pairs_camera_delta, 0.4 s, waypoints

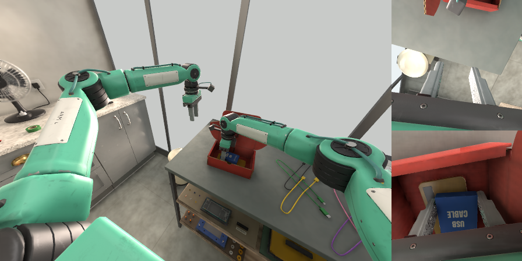R 159 131 719, 1 83 56, 41 -52 75, 59. L -8 -72 670, 8 84 54, -41 52 -75, 40. Base. Camera 545, 0 -82 -57

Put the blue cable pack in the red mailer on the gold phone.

R: position x=+0 y=+5 z=+3 rotation rx=+0.1 ry=+0.0 rz=+0.1 grip=+13 | L: position x=+1 y=+0 z=+0 rotation rx=+0.0 ry=-0.1 rz=+0.1 | base forward=+0 left=+0 turn_left=+0.0
